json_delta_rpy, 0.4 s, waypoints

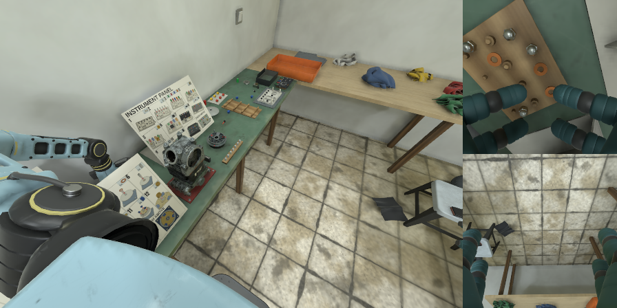R 419 -340 1138, 34 0 -94, 0 100 0, 112, tips 19 -66 131, 19 66 131, -19 66 131, -19 -66 131. L 189 626 846, -6 2 -100, -41 -91 1, 21, tips 19 18 109, 19 -18 109, -19 -18 109, -19 18 109. Base. Head 31 49. Camera 118 42 1465, 56 34 -75, 52 -85 0

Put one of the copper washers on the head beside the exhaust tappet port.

{"right": {"position": {"x": -0.1, "y": -0.7, "z": -0.2}, "rotation": {"roll": -0.1, "pitch": 0.0, "yaw": 0.0}, "thumb": {"thumb_x": 0.0, "thumb_y": 0.2, "thumb_z": 0.1}, "index": {"index_x": 0.0, "index_y": -0.3, "index_z": 0.1}, "middle": {"middle_x": 0.0, "middle_y": -0.3, "middle_z": 0.1}, "ring": {"ring_x": 0.0, "ring_y": 0.3, "ring_z": 0.1}}, "left": {"position": {"x": -8.2, "y": 1.8, "z": -67.3}, "rotation": {"roll": 0.6, "pitch": -0.6, "yaw": 0.5}, "thumb": {"thumb_x": 0.0, "thumb_y": 0.1, "thumb_z": 0.4}, "index": {"index_x": 0.0, "index_y": -0.2, "index_z": 0.1}, "middle": {"middle_x": 0.0, "middle_y": -0.4, "middle_z": 0.1}, "ring": {"ring_x": 0.0, "ring_y": 0.2, "ring_z": 0.1}}}
